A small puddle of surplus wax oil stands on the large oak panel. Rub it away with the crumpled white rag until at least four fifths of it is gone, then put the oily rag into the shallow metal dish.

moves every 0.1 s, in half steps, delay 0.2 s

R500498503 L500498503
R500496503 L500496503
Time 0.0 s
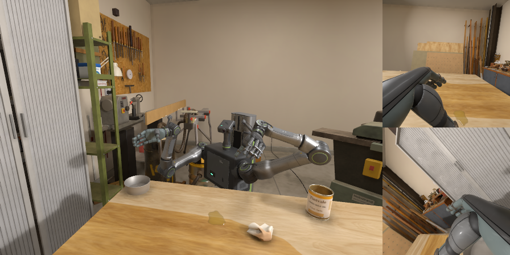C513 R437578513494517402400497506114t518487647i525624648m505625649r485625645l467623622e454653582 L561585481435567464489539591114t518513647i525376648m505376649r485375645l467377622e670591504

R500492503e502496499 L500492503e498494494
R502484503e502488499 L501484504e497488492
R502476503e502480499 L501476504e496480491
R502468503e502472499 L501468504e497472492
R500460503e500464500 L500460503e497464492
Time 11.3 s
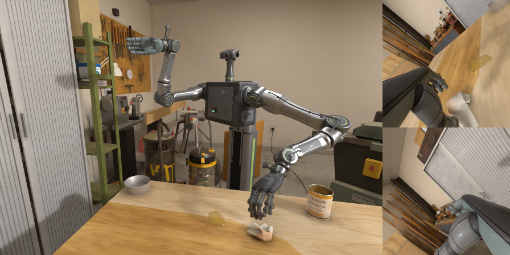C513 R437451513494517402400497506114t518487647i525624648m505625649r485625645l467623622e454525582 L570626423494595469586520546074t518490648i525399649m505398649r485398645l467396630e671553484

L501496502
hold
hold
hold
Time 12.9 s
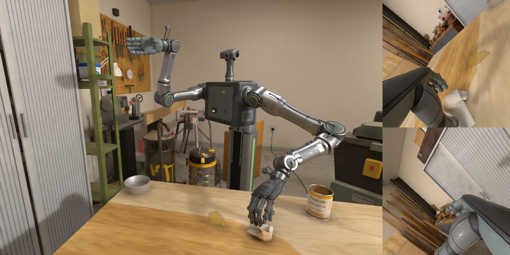C513 R437451513494517402400498506114t518487647i525624648m505625649r485625645l467623622e454525582 L570632422494595470586520546074t518490648i525399649m505398649r485398645l467396630e669563486

L498512501i500505500r500505500
Lt500495500i500505500m500505500r500505500l500503499
Lt500496500i500505500m500505500r500505500l500505500
L501498502t500496500i500505500m500505500r500505500l500506500
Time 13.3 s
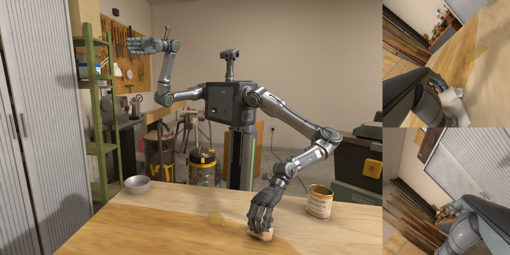C513 R437451513494517402400498506114t518487647i525624648m505625649r485625645l467623622e454525582 L569638420494595470587520546066t518487648i525403649m505402649r485402645l467399630e667569488

Lt500496500i500505500m500505500r500505500l500506500
L501500502t500496500i500505500m500505500r500505500l500506500
Lt500496500i500505500m500505500r500505500l500506500
Lt500496500i500505500m500505500r500505500l500506500
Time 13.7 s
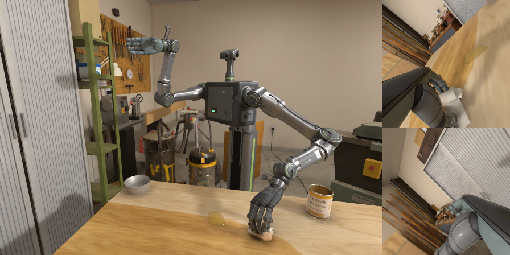C513 R437451513494517402400497506114t518487647i525624648m505625649r485625645l467623622e454525582 L569639420494595470587520546056t518482648i525408649m505408649r485408645l467405630e667570489

L500498503t500496500i500505500m500505500r500505500l500506500
Lt500496500i500505500m500505500r500505500l500506500
Lt500495500i500505500m500505500r500505500l500505500
L502498503t500495500i500505500m500505500r500505500l500505500
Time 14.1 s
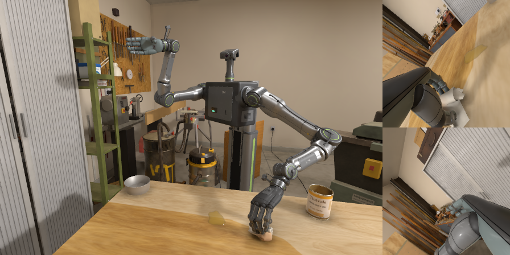C513 R437451513494517402400498506114t518487647i525624648m505625649r485625645l467623622e454525582 L569639420494595470587520546045t518477648i525415649m505414649r485414645l467412630e667570489

L502500503t500495500i500505500m500505500r500505500l500505500
Lt500495500i500505500m500505500r500505500l500505500
L500500503t500495500i500505500m500505500r500505500l500505500
Lt500495500i500505500m500505500r500505500l500505500
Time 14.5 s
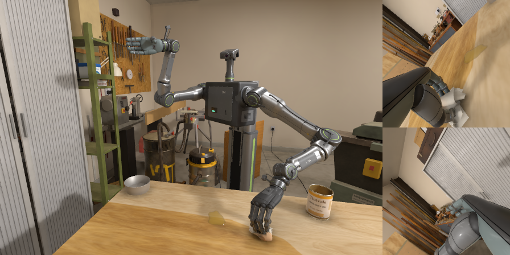C513 R437451513494517402400498506114t518487647i525624648m505625649r485625645l467623622e454525582 L569639420494595470587520546033t518472648i525421649m505420649r485420645l467419630e667570489

Lt500494500i500505500m500505500r500505500l500505500
Lt500494500i500505500m500505500r500505500l500504500
L501500502t500494500i500505500m500505500r500505500l500504500
Lt500494500i500506500m500505500r500505500l500504500
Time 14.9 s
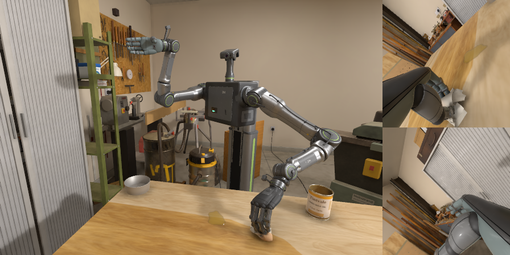C513 R437451513494517402400498506114t518487647i525624648m505625649r485625645l467623622e454525582 L569640420494595470587520546022t518466648i525427649m505426649r485426645l467425630e666571489

Lt500494500i500506500m500505500r500505500l500504500
L500498503t500494500i500506500m500505500r500505500l500505500
Lt500494500i500506500m500505500r500505500l500505500
Lt500494500i500507500m500505500r500505500l500505500
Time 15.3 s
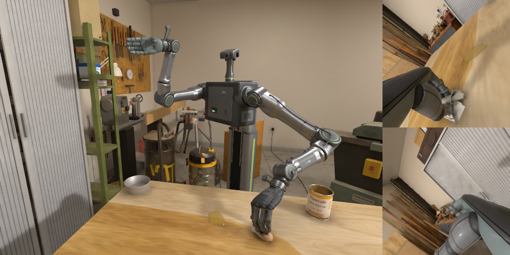C513 R437451513494517402400498506114t518487647i525624648m505625649r485625645l467623622e454525582 L569640420494595470587520546008t518459648i525433650m505433649r485433645l467430630e666571489

Lt500493500i500507499m500505500r500505500l500505500
Lt500491499m500506499r500506500l500505500
Lt500493498m500502499l500504500
Lt502478492i499513495m500506497
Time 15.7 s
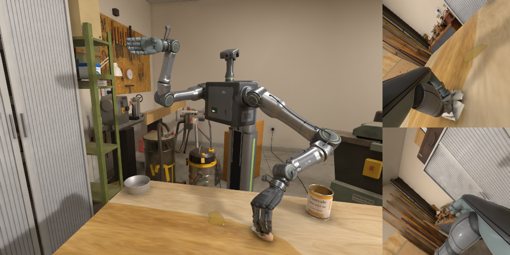C513 R437451513494517402400498506114t518487647i525624648m505625649r485625645l467623622e454525582 L569640420494595470587520546001t518457650i525438650m505437650r485439645l467436630e666571489

Lt504464484i498522491m501509495
Lt506454476i497527487m501513493
hold
L501484504t507455477
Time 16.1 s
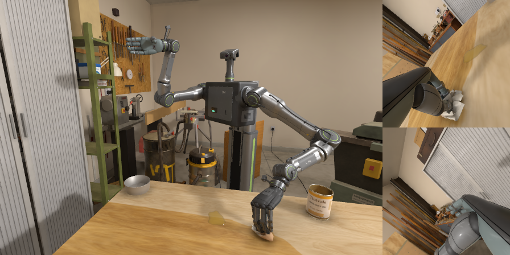C513 R437451513494517402400498506114t518487647i525624648m505625649r485625645l467623622e454525582 L569640420494595470587520546000t518454649i525437650m505439650r485443645l467440630e666571489

L499464506500502500500
L493436508501504502500
L487414510501508502500
L466408521500508503500
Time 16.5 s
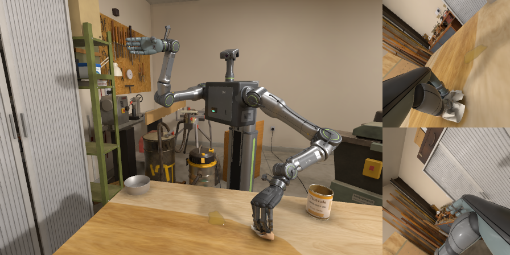C513 R437451512494517402400498506114t518487647i525624648m505625649r485625645l467623622e454525582 L569638420494595470587520545000t518453649i525437650m505439649r485443645l467440630e667569488

L443414533500510503500
L418438547500510503500
L403464554501510502500
L395488557502510503500
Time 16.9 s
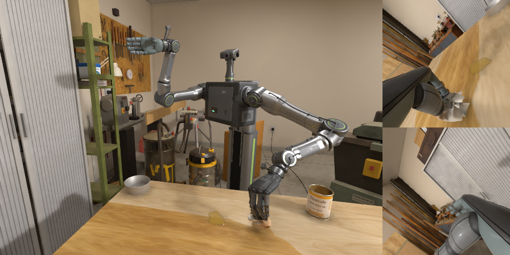C513 R437451513494517402400497506114t518487647i525624648m505625649r485625645l467623622e454525582 L564624423491595470589521541000t518453649i525437650m505439649r485443645l467440630e668557482

L392498559502510503500
L393504558501510504500
L398506557501510504500
L410510550500510503500
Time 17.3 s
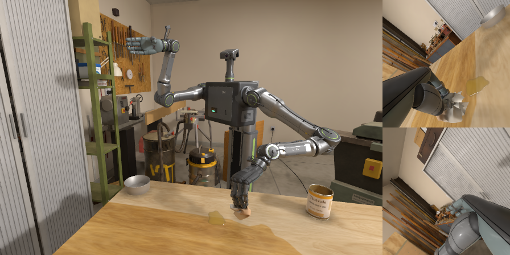C513 R437451513494517402400498506114t518487647i525624648m505625649r485625645l467623622e454525582 L546620432488595472590522536000t518453649i525437650m505439649r485443645l467440630e658571482

L429514541501508502500
L453510528
L476504515
hold
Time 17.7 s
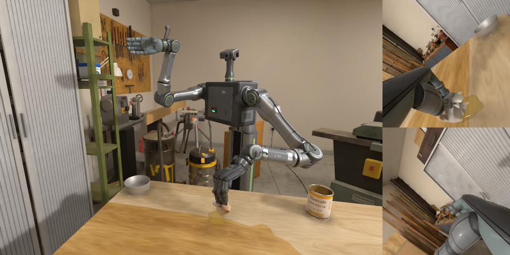C513 R437451513494517402400498506114t518487647i525624648m505625649r485625645l467623622e454525582 L530622441485595473592523531000t518453649i525437650m505439649r485443645l467440630e643590486

hold
hold
L501498502
hold
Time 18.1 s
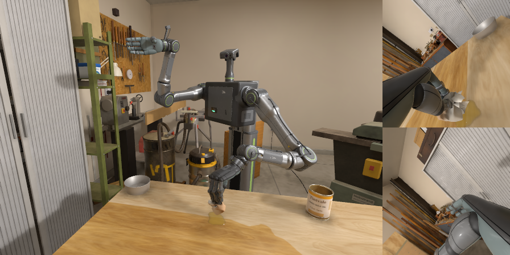C513 R437451513494517402400497506114t518487647i525624648m505625649r485625645l467623622e454525582 L527623443485595473592523531000t518453649i525437650m505439649r485443645l467440630e640593488

hold
hold
hold
hold
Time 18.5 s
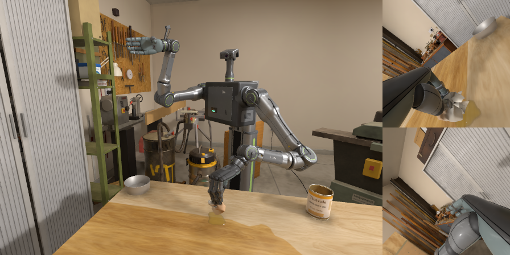C513 R437451513494517402400498506114t518487647i525624648m505625649r485625645l467623622e454525582 L527623443485595473592523531000t518453649i525437650m505439649r485443645l467440630e640593488

hold
hold
hold
hold
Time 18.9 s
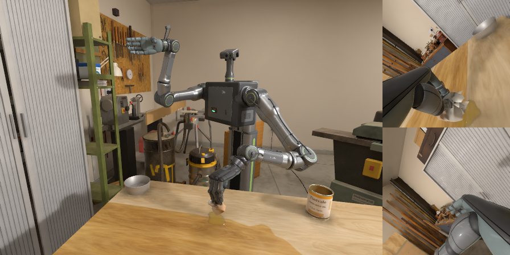C513 R437451513494517402400498506114t518487647i525624648m505625649r485625645l467623622e454525582 L527623443485595473592523531000t518453649i525437650m505439649r485443645l467440630e640593488

hold
hold
hold
hold
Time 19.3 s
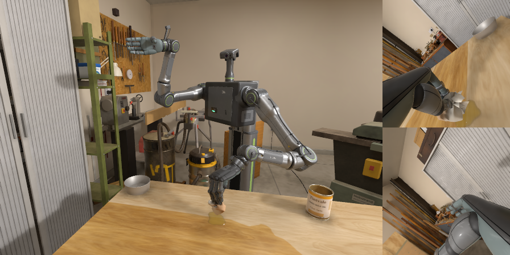C513 R437451513494517402400498506114t518487647i525624648m505625649r485625645l467623622e454525582 L527623443485595473592523531000t518453649i525437650m505439649r485443645l467440630e640593488

hold
hold
hold
hold
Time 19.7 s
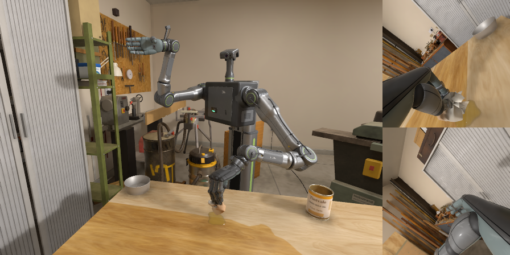C513 R437451513494517402400498506114t518487647i525624648m505625649r485625645l467623622e454525582 L527623443485595473592523531000t518453649i525437650m505439649r485443645l467440630e640593488

hold
hold
hold
hold
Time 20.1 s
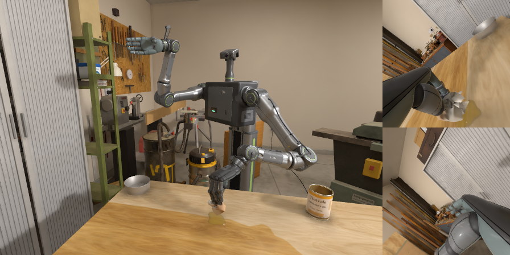C513 R437451513494517402400498506114t518487647i525624648m505625649r485625645l467623622e454525582 L527623443485595473592523531000t518453649i525437650m505439649r485443645l467440630e640593488

hold
hold
hold
hold
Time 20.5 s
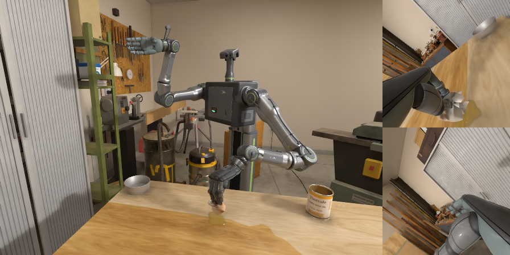C513 R437451513494517402400498506114t518487647i525624648m505625649r485625645l467623622e454525582 L527623443485595473592523531000t518453649i525437650m505439649r485443645l467440630e640593488

hold
hold
hold
hold
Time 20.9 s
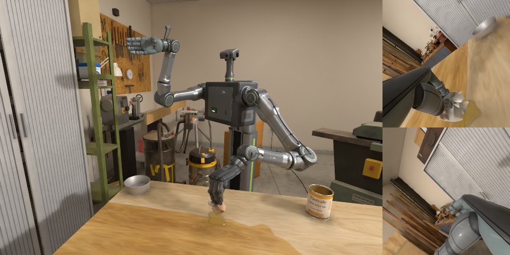C513 R437451513494517402400498506114t518487647i525624648m505625649r485625645l467623622e454525582 L527623443485595473592523531000t518453649i525437650m505439649r485443645l467440630e640593488

hold
hold
hold
hold
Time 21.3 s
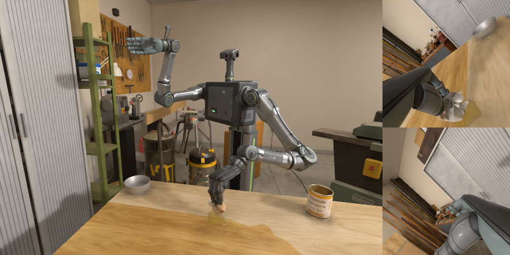C513 R437451513494517402400498506114t518487647i525624648m505625649r485625645l467623622e454525582 L527623443485595473592523531000t518453649i525437650m505439649r485443645l467440630e640593488

hold
hold
hold
hold
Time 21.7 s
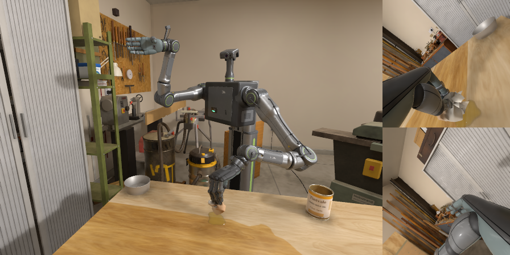C513 R437451513494517402400498506114t518487647i525624648m505625649r485625645l467623622e454525582 L527623443485595473592523531000t518453649i525437650m505439649r485443645l467440630e640593488

hold
hold
hold
hold
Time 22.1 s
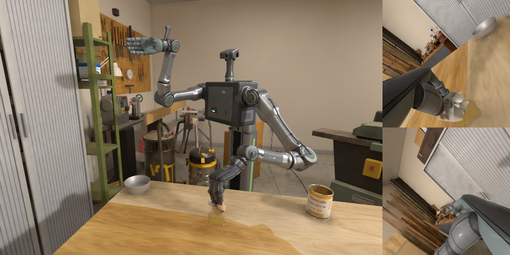C513 R437451513494517402400498506114t518487647i525624648m505625649r485625645l467623622e454525582 L527623443485595473592523531000t518453649i525437650m505439649r485443645l467440630e640593488

hold
hold
hold
hold
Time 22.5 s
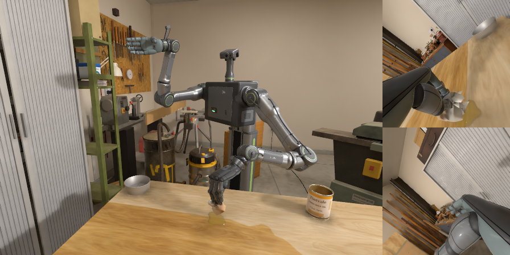C513 R437451513494517402400498506114t518487647i525624648m505625649r485625645l467623622e454525582 L527623443485595473592523531000t518453649i525437650m505439649r485443645l467440630e640593488

hold
hold
L500512503
L500530503
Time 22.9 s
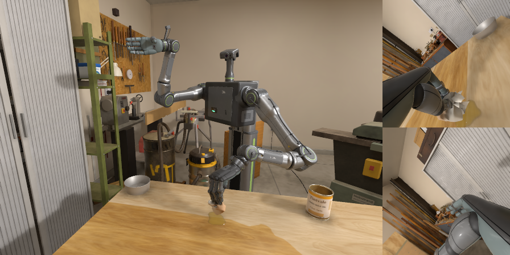C513 R437451513494517402400498506114t518487647i525624648m505625649r485625645l467623622e454525582 L527623443485595473592523531000t518453649i525437650m505439649r485443645l467440630e640593488

L501552502
L501560502498502501500
L502562503
L505554504
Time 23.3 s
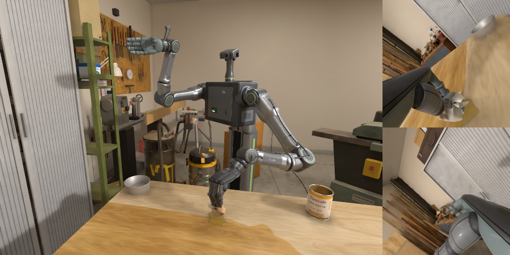C513 R437451513494517402400498506114t518487647i525624648m505625649r485625645l467623622e454525582 L527628443485595473592523531000t518453649i525437650m505439649r485443645l467440630e639596490

L517536502
L526520505
L521508512
L503504518
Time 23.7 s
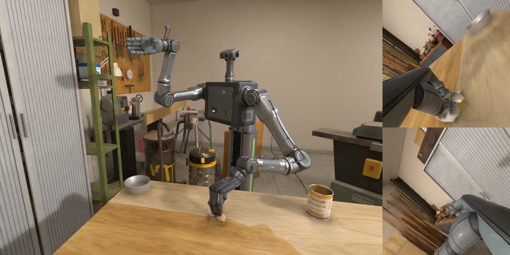C513 R437451513494517402400498506114t518487647i525624648m505625649r485625645l467623622e454525582 L528638443484595473592524530000t518453649i525437651m505439649r485443645l467440630e638601496

L478502514
L460502503
L455500484
L465498467
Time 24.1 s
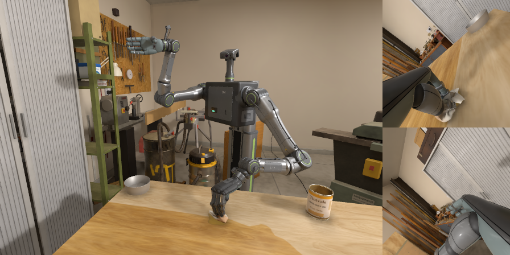C513 R437451513494517402400497506114t518487647i525624648m505625649r485625645l467623622e454525582 L529639445484595473592524530000t518453649i525437650m505439649r485443645l467440630e640602498

L486496458
L507496460
L529498478
L538496501
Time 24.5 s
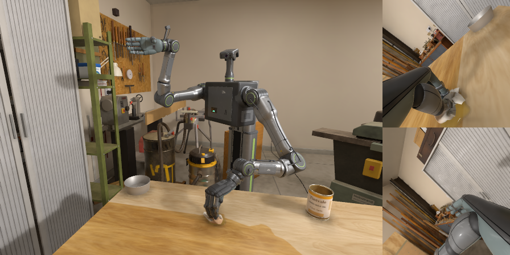C513 R437451513494517402400498506114t518487647i525624648m505625649r485625645l467623622e454525582 L522640440484595473592524530000t518453649i525437651m505439649r485443645l467440630e632604496

L535498526
L521496544
L497498552
L476498548
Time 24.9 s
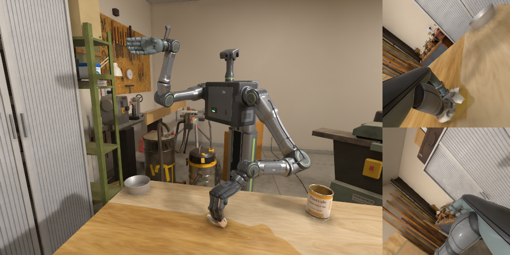C513 R437451513494517402400497506114t518487647i525624648m505625649r485625645l467623622e454525582 L528640438484595473592524530000t518453649i525437651m505439649r485443645l467440630e638600495

L461498527
L455498507
L468498484
L488498471
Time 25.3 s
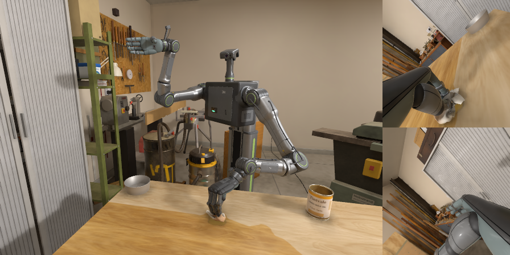C513 R437451513494517402400498506114t518487647i525624648m505625649r485625645l467623622e454525582 L525640446484595473592524530000t518453649i525437650m505439649r485443645l467440630e636605500

L514496472
L532496483
L544496505
L541498527
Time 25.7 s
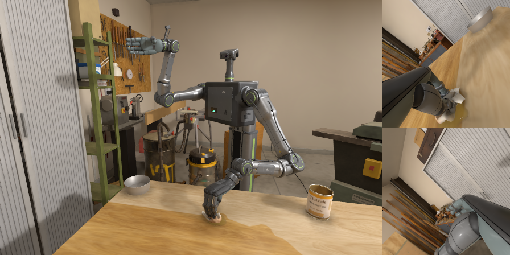C513 R437451512494517402400498506114t518487647i525624648m505625649r485625645l467623622e454525582 L522640442484595473592524530000t518453649i525436651m505439649r485443645l467440630e632605497

L524498545
L501498552
L478498544
L465498527
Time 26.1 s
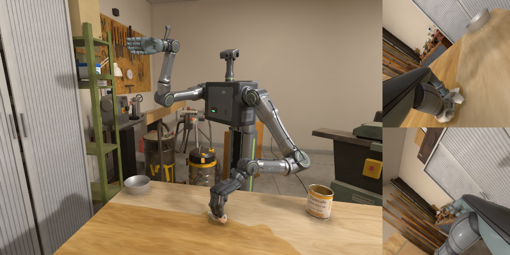C513 R437451513494517402400497506114t518487647i525624648m505625649r485625645l467623622e454525582 L529640444484595473592524530000t518453649i525437651m505439649r485443645l467440630e639602498

L463498501
L472498479
L493496465
L515496464
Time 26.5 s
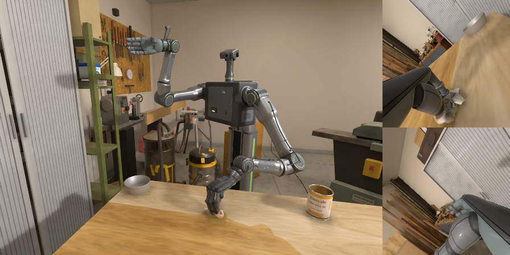C513 R437451513494517402400498506114t518487647i525624648m505625649r485625645l467623622e454525582 L524640450484595473592524530000t518453649i525437650m505439649r485443645l467440630e635607502

L536496478
L546498498
L543498520
L529498535
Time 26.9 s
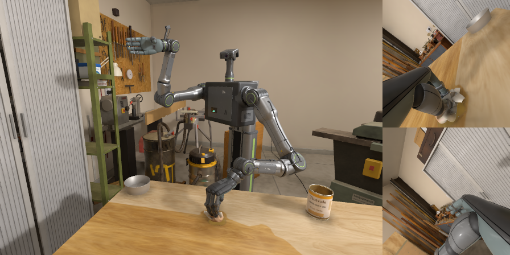C513 R437451512494517402400498506114t518487647i525624648m505625649r485625645l467623622e454525582 L525640444484595473592524530000t518453649i525436651m505439649r485443645l467440630e635604498

L504498542
L482498536
L468498517
L462496493
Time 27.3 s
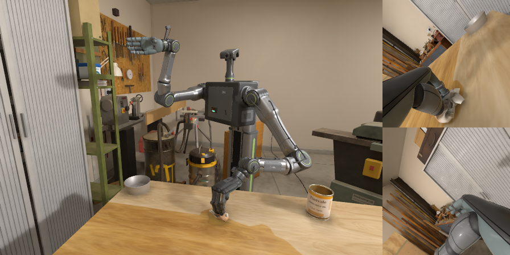C513 R437451513494517402400497506114t518487647i525624648m505625649r485625645l467623622e454525582 L530640448484595473592524530000t518453649i525437651m505439649r485443645l467440630e641603501

L474496469
L492496456
L517498457
L536498468
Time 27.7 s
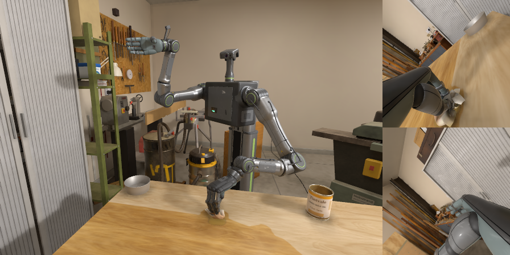C513 R437451513494517402400498506114t518487647i525624648m505625649r485625645l467623622e454525582 L524640448484595473592524530000t518453649i525437651m505439649r485443645l467440630e635606501

L546498491
L543496510
L526496528
L505498536
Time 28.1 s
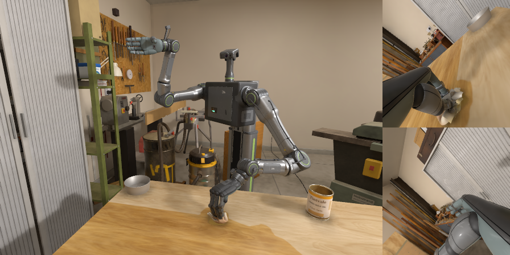C513 R437451512494517402400497506114t518487647i525624648m505625649r485625645l467623622e454525582 L529640442484595473592524530000t518453649i525436651m505439649r485443645l467440630e639601497

L479498528
L464498512
L459496486
L469498466
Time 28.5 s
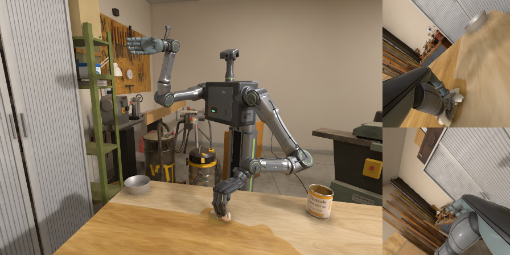C513 R437451513494517402400497506114t518487647i525624648m505625649r485625645l467623622e454525582 L531640446484595473592524530000t518453649i525437651m505439649r485443645l467440630e642602500

L489496453
L512496453
L533496467
L543498487
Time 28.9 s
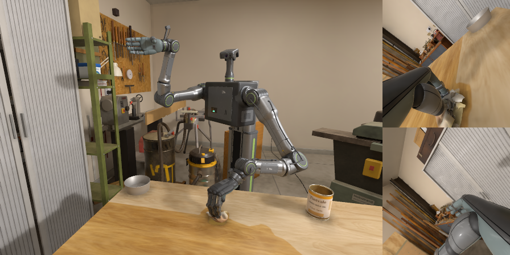C513 R437451513494517402400498506114t518487647i525624648m505625649r485625645l467623622e454525582 L525640442484595473592524530000t518453649i525436651m505439649r485443645l467440630e635603497

L538498511
L523498530
L498498537
L475498534
